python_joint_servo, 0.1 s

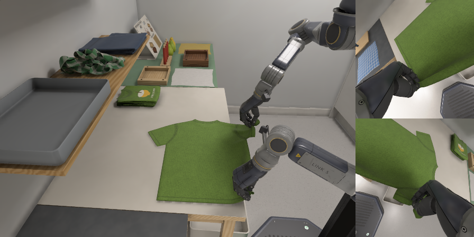R joints 83 73 -129 121 35 -63 73, 306 -262 887, -33 8 -94, 91 -22 -34, 0, tips 11 48 120, 17 58 125, 3 59 125, -12 53 122, -28 55 109. L joints -21 1 -8 104 -9 -87 27, 368 68 858, -29 0 -96, -96 0 29, 0, tips 17 -44 123, 22 -58 126, 5 -55 124, -12 -51 122, -28 -53 109. Torso joints 673. Base. Camera 545 588 1505, 9 -81 -57, -100 -9 -2
right.servo_j([1.440, 1.269, -2.248, 2.116, 0.611, -1.100, 1.270])
right.gripper.move(0.000)
right.move_thumb(0.011, 0.048, 0.120)
right.move_index(0.017, 0.058, 0.125)
right.move_middle(0.003, 0.059, 0.125)
right.move_ring(-0.012, 0.053, 0.122)
right.move_little(-0.028, 0.055, 0.109)
left.servo_j([-0.360, 0.019, -0.131, 1.812, -0.161, -1.523, 0.470])
left.gripper.move(0.000)
left.move_thumb(0.017, -0.044, 0.123)
left.move_index(0.022, -0.058, 0.126)
left.move_middle(0.005, -0.055, 0.124)
left.move_ring(-0.012, -0.051, 0.122)
left.move_little(-0.028, -0.053, 0.109)
torso.move(0.673)
base.move(0.000, 0.000, 0.000)

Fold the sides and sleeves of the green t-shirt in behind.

right.servo_j([1.414, 1.300, -2.196, 2.118, 0.674, -1.101, 1.233])
right.move_thumb(0.020, 0.074, 0.105)
right.move_index(0.020, 0.038, 0.116)
right.move_middle(0.004, 0.047, 0.120)
right.move_little(-0.027, 0.056, 0.109)
left.servo_j([-0.354, 0.051, -0.126, 1.802, -0.149, -1.552, 0.457])
left.move_thumb(0.020, -0.076, 0.103)
left.move_index(0.019, -0.035, 0.115)
left.move_middle(0.005, -0.047, 0.120)
